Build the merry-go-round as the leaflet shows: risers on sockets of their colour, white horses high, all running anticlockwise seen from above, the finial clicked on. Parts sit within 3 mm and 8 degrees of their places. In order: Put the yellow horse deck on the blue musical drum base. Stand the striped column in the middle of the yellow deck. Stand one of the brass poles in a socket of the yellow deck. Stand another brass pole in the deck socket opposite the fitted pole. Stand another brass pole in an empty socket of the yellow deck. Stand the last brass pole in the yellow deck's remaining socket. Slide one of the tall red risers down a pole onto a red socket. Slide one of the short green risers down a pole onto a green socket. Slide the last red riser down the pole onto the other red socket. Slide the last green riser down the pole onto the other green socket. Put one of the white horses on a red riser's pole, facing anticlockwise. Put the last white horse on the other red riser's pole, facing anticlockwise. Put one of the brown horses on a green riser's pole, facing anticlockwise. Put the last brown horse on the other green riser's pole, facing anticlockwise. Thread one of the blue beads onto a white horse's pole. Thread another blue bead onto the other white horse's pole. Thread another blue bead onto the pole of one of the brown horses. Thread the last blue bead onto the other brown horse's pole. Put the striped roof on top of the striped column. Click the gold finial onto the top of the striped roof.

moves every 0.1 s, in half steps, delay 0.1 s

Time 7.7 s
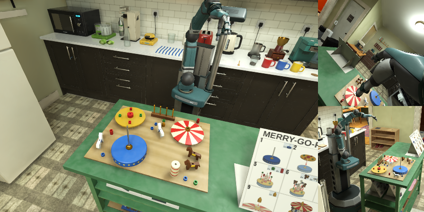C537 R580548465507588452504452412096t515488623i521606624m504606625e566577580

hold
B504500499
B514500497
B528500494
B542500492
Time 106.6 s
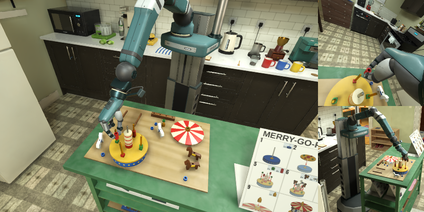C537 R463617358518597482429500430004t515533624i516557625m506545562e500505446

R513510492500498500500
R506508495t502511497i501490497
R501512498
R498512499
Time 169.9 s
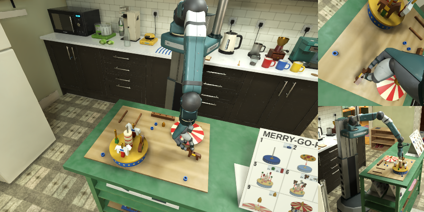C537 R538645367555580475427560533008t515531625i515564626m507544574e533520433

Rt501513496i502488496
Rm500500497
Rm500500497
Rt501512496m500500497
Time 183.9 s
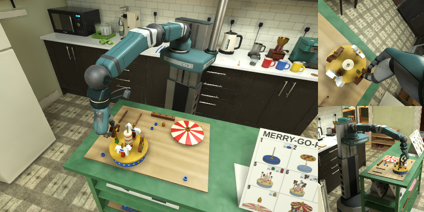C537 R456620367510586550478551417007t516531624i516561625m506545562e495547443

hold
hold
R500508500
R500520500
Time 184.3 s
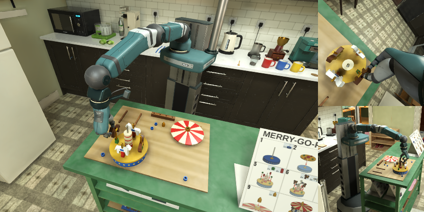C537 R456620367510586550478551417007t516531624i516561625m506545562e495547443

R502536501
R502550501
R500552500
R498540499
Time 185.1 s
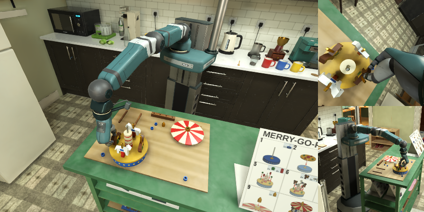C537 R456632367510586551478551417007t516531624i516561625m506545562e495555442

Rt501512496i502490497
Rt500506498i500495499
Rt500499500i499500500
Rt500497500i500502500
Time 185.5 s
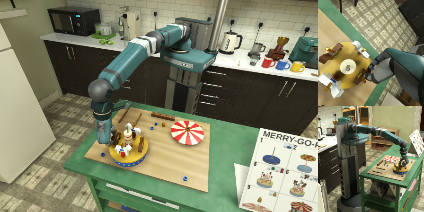C537 R456632367510586550478551417008t516531624i515562625m506545562e495555442

hold
hold
hold
R498484492496500502500m500499504
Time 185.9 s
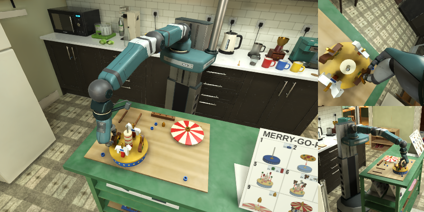C537 R456632367510586550478551417011t516528624i516563625m506545562e495555442

R496458478489500505500i500501500
R484450470482504509500i499501500m500499508
R469464474475510512500t499500500i499501500m500500504
R460492484471514514500
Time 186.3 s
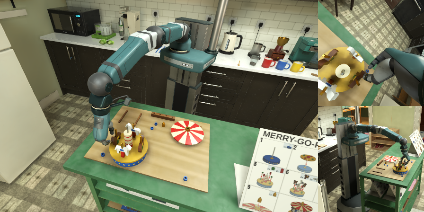C537 R454626362507590542475543413011t516528624i515565625m506544568e495549443

R461516497467516513500m500500502
R468540507465518515500
R473560515464518514500m500500502
R479576517467516513500m500500502
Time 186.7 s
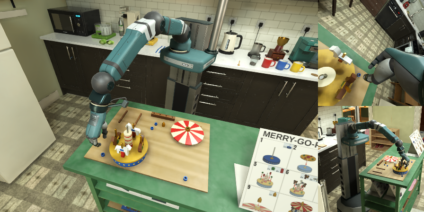C537 R446632361500598517459516410011t515528624i515565625m506543571e494535447

R486586517470512511500m500500502
R491570513480508508500m500500502
R497536508m500500502
hold
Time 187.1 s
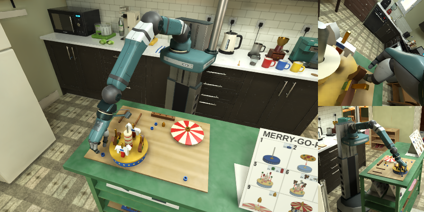C537 R443645363496600503453501412011t515528624i515565625m507543573e492536448

hold
R500504500t500499500i500502500
R498522499501496503500t500498500i500503500
R498540499501494506500
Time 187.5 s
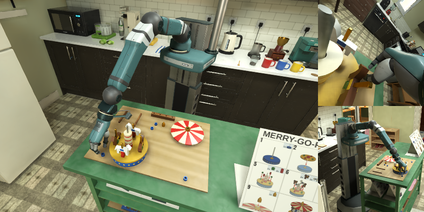C537 R443646363495600503454500411012t515528624i515566625m507543574e492537447

R500544500
R500534500502498501500
R499520502
hold
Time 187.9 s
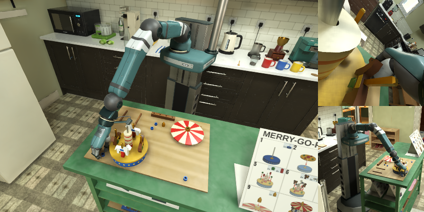C537 R443654363493600504456501410015t515526624i515568625m507543574e491543446

hold
Rt501505500i500496500
Rt500505500
Rt500505500i500495500
R502502501500500500500t500504500i500494500
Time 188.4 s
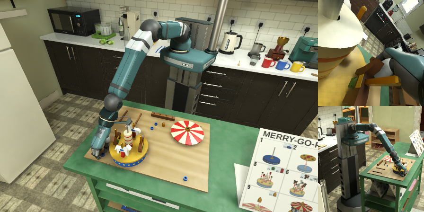C537 R443654363493600504456500410011t515529624i515567626m507543574e491544446

Rt500504500i500494500
Rt500504500i501493500
Rt500504500i501492499
Rt500504500i501491499
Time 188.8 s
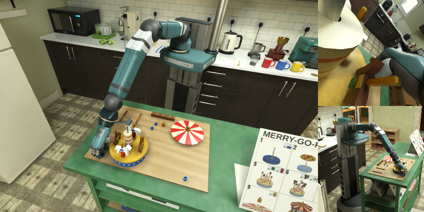C537 R443654363493600503456500410005t515534624i515564626m507543574e491543446

Rt500501500i501494499
Rt500505498i501491497m500500499
Rt501509497i502488496m500500497
Rt501511496i502487496
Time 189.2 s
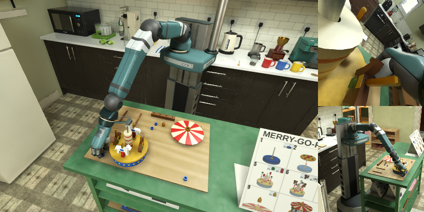C537 R443653363493600503456500410003t515534625i515561627m507543574e491543446

R501498503m500500497
R501478503t501511496m500500497
R502452501t501510497m500500497
R504422501
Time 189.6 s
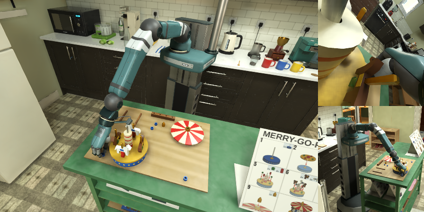C537 R443652364493600504456500410002t515535624i515560626m507544570e491542446

R510404500500498500500m500500497
R520398499500496500500
R529400496500496500500
R542406495501494498500m500500497
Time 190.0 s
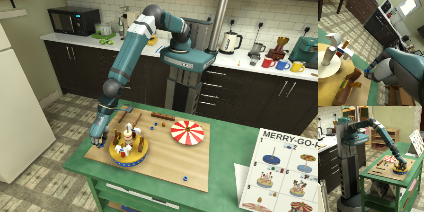C537 R445634363493600503457499410002t515535624i516559626m507544567e494528450

R554412491501492498500
R566422489500490500500
R572438487500488500500m500501498
R568482486503488499500
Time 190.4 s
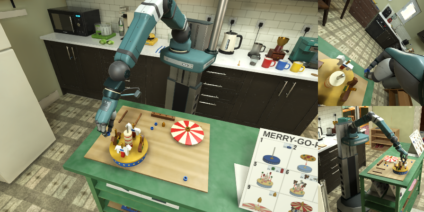C537 R456616362493600502462499407002t515535624i516559626m507544564e501514454

R556522485503490499500
R533530491
hold
hold
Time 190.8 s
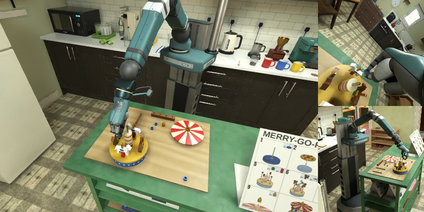C537 R467617360492600503469500405002t515535624i516559626m507545563e506513452

R502500501
R501502498
R504512491500498500500
R507518483
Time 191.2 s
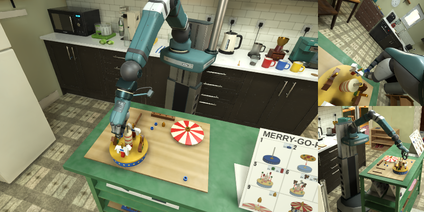C537 R467617360493600503468500405002t515535624i516559626m507545563e506513452

R507520483
R506514487
R502510494
R498510496
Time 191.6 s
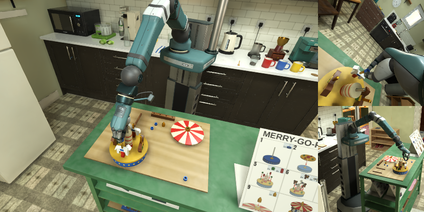C537 R468620357493600503469500405002t515535624i516559626m507545563e506516450

R495512497
R497512498
R498512499
R500510500
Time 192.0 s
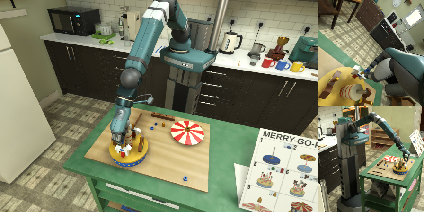C537 R468623356493600503469500405002t515535624i516559626m507545563e505518449

R500508500
hold
hold
hold
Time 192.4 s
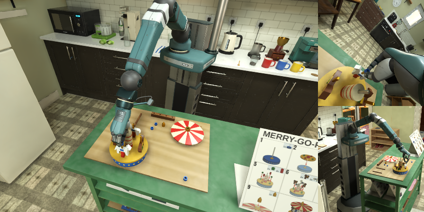C537 R468624356493600503469500405002t515535624i516559626m507545563e505519448

hold
R500510500
R500522500
R500528500
R500526500
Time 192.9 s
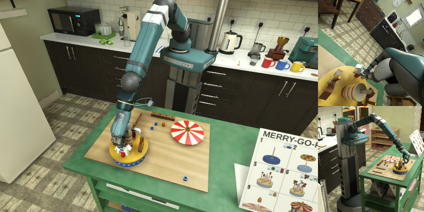C537 R468627356493600503469500405002t515535624i516559626m507545563e505521448

R500516500
R500506500
hold
hold
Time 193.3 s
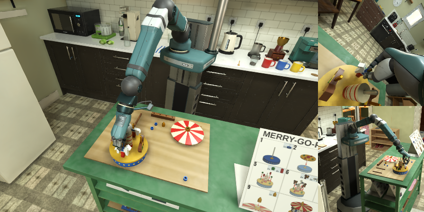C537 R468630356493600502469500405002t515535624i516559626m507545563e505523447

Rt501509498i501492498
R500498500t500503499i500497499
R500494500t500499500i500501500
R500490500t500496500i500503500
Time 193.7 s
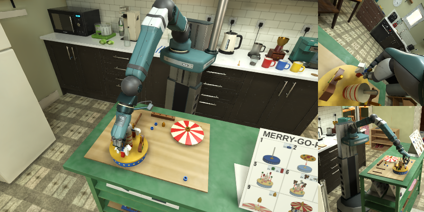C537 R468630356493600502469500405003t515534624i515560626m507545563e505523447

R501472503t500495500i499505500
R502452504t500490500i499509499m500499505
R511430520t500494500i500506499m500499504
R523420537t500497500i500503499m500499508
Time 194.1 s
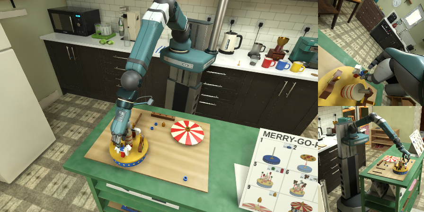C537 R468623356493600502469500405014t515527625i515567626m507544565e505519449

R539436563500498500500m499500505
R551466581
R555500589501498498500i500499500m500500502
R557520590m500500502
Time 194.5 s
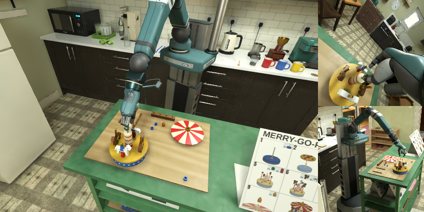C537 R476612370492600501470499404016t515526624i515569625m506544571e510504458

R555534589501498498500m500500502
R554538591m500500502
R553540589501498498500m500500502
R551542588
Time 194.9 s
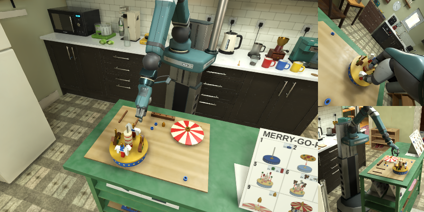C537 R488619388493600501472499404015t515526624i515568625m506543573e515496465

R547546588
R545550587501500498500
R541562579
R535572570501500498500
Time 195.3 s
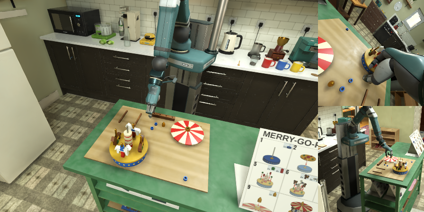C537 R497628406494600501472499404015t515526624i515568625m506543574e516494466

R525582551
R515580535
R508554517
R503520507
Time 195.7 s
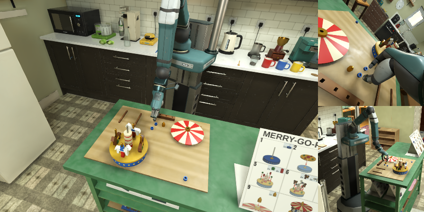C537 R502644416495600501472500404015t515526624i515568625m506543574e514503458

hold
hold
hold
hold
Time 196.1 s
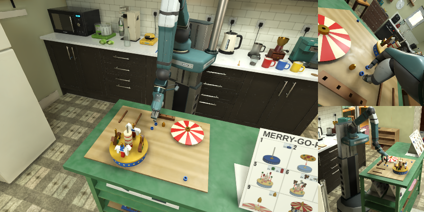C537 R502645416495600501472500404015t515526624i515568625m506543574e513505456

R498522499
R498542499
R500548500
R501534498
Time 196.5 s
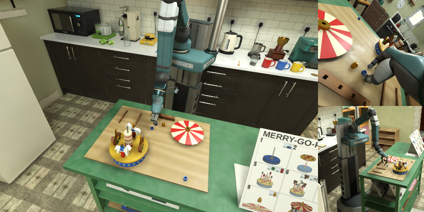C537 R502650416495600502472500404015t515526624i515568625m506543574e512509453

R502518501
hold
hold
hold
Rt500505500i500495500
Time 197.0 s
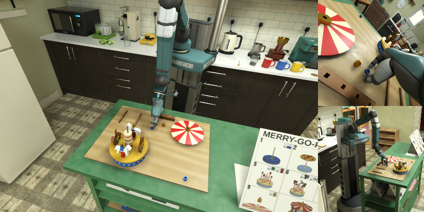C537 R502654416495600501472500404015t515526624i515568625m506543574e511513450

hold
Rt500505500i500495500
R498502499t500505500i501495500
Rt500506500i501495500
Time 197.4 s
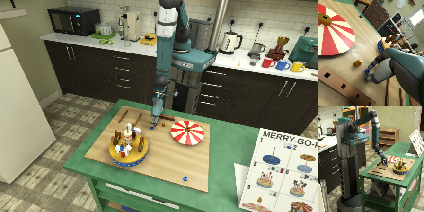C537 R502654416495600501472500404009t515529625i515563626m506543574e511513450

Rt500507499i501495500
Rt500508499i500495500
Rt500509499i500495500
Rt500505499i500497499
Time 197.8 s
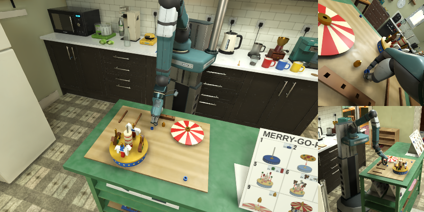C537 R502654416495600502472500404005t515531625i516559626m506543574e511513450

Rt501509497i501494497m500500499
Rt501513496i502490496m500500497
Rt501514496
R498490496m500500497
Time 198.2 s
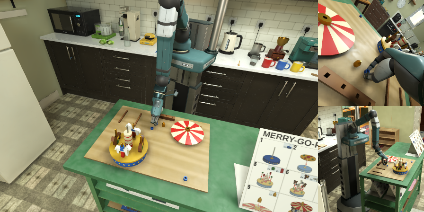C537 R502654416495600502472500404004t515531625i516557625m506543572e511513450

R497468493m500500497
R490440486m500500497
R481420478500502500500m500500497
R472412466500504500500
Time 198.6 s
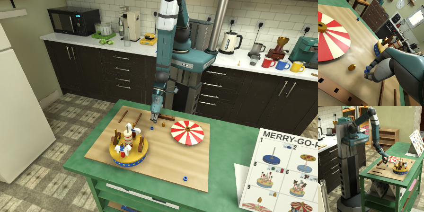C537 R500645414495600501472500404003t514533625i516558625m506544569e512508454

R463414458500506500500t503512496m500500497
R458416455500506500500
R455418452500506500500
R452422450500506500500m500500497
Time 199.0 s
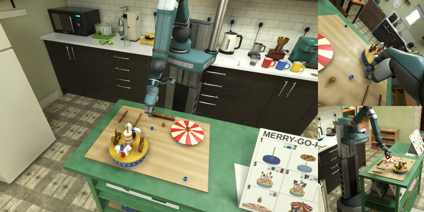C537 R493628405495600501469500405003t515533624i516558625m507544566e514496465

R449428448500506500500
R442440443500506500500
R434456438500506500500t502511497m500501499
R435488443500506500500
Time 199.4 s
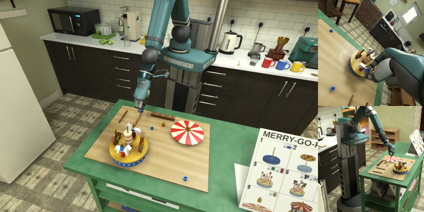C537 R482614394495600502465500406003t515533624i516558625m507544563e514492471

R446528455500506500500
R465542473
R484526489
hold
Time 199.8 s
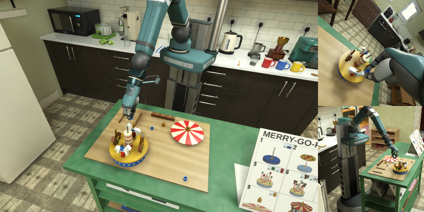C537 R473618386496600503461501408003t515533624i516558625m507545563e509498465

hold
hold
R509508494500498500500
R518512491500496500500
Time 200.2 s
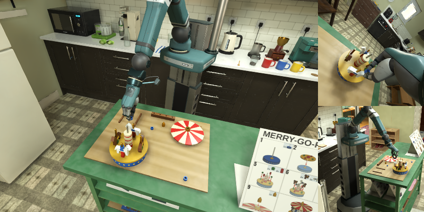C537 R473618386495600502461500408003t515533624i516558625m507545563e509499464

R518510491
R512508493500498500500
R505508496
R501512496
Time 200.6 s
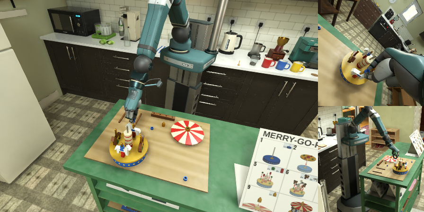C537 R476621384495600502463500407003t515533624i516558625m507545563e509500463

R498512496
R497512498
R498512499
R502510501
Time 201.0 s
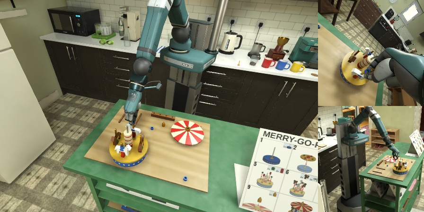C537 R475623384495600502463500407003t515533624i516558625m507545563e509501461

R502506501
hold
hold
Rt503511497i501489496
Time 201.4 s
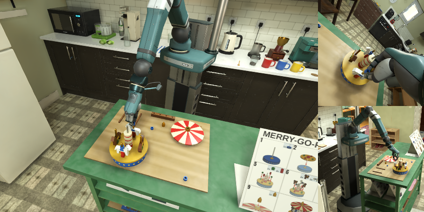C537 R476624384495600502463500407003t515533624i516558625m507545563e508502460

R500502500
R500512500
R500520500
R498526499
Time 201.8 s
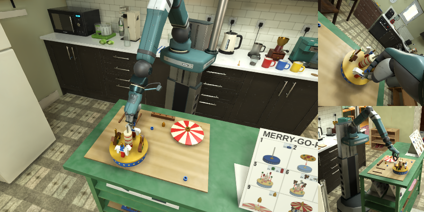C537 R476626384495600502463500407003t516533625i516558625m507545563e508503460

R500524500
R500516500
hold
hold
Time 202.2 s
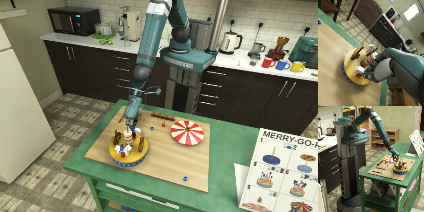C537 R476630384495600502463500407003t516533625i516558625m507545563e507506458

hold
R500498500t501506499i501495499
R500496500t500501500i500499500
R500494500t500498500i500502500
R500490500t500496500i499504500
R500470500t500495499i499506499m500500502
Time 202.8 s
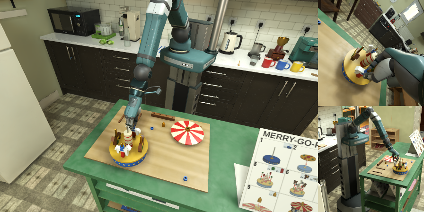C537 R476629384495600502463500407006t516531625i516559626m507545563e507505458

R505450506i500506499m500497504
R526448533498506496500t500499500i500504500m500499507
R550466561496510492500m500500504
R564508576495510489500m500500503
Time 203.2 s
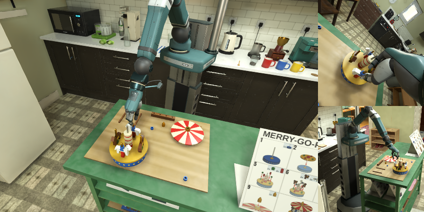C537 R478621386496600501462500407012t516527624i515566625m507543567e510499463

R566548574497508491500i500499500m500500502
R560578565498504492500
R552590555499502494500m500500502
R540596544499502494500m500500502
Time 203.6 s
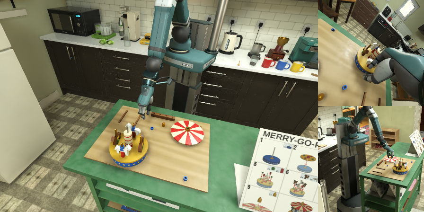C537 R490628400502600498457499410012t516528625i515566625m507543570e513497465

R526590533m500500502
R512558518m499500502
R505522506m499500502
Rm500501502
